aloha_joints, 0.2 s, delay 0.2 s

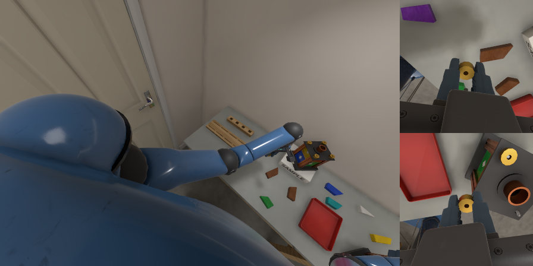R joints 57 32 82 0 -113 -40, 372 -655 219, 0 1 -100, -28 -96 -1, 20. L joints -36 45 56 0 -101 65, 565 -135 205, -1 1 -100, 49 -87 -1, 22. Torso joints 777. Base. Camera 91 36 891, 48 28 -83, 51 -86 0
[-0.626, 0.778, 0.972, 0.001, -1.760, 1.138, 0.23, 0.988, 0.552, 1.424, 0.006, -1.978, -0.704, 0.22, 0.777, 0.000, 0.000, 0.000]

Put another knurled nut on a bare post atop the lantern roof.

[-0.670, 0.858, 0.852, 0.002, -1.714, 1.320, 0.00, 1.144, 0.611, 1.363, 0.000, -1.974, -1.154, 0.00, 0.777, 0.000, 0.000, 0.000]
